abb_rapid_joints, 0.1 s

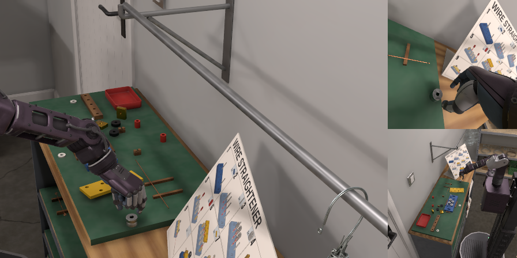R joints 88 99 -119 103 39 -43 79, 349 -537 74, 0 0 -100, 71 -70 0, 19, tips 12 17 104, 13 62 105, 6 36 62, -9 33 56, -18 33 50. Torso joints 674. Base. Camera -47 -1505 841, 44 76 -47, 87 -48 3
MoveAbsJ [88.1,99.1,-119.2,103.0,39.4,-42.8,78.8], vmax, fine, tool0;
g_MoveTo 19.5;
Set_thumb [12.5,17.1,104.2];
Set_index [12.8,62.0,105.3];
Set_middle [5.5,36.3,61.9];
Set_ring [-8.5,33.4,55.7];
Set_little [-18.2,32.7,50.1];
Set_torso [674.4];
Set_base [0.0,0.0,0.0];

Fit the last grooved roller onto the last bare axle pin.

MoveAbsJ [88.0,98.6,-119.6,102.9,38.9,-42.7,79.7], vmax, fine, tool0;
g_MoveTo 19.7;
Set_thumb [12.5,17.3,104.2];
Set_index [12.8,61.5,105.2];
Set_middle [5.5,36.8,61.4];
Set_ring [-8.6,33.5,55.8];
Set_little [-18.0,32.6,50.0];
Set_base [0.1,-0.1,0.0];
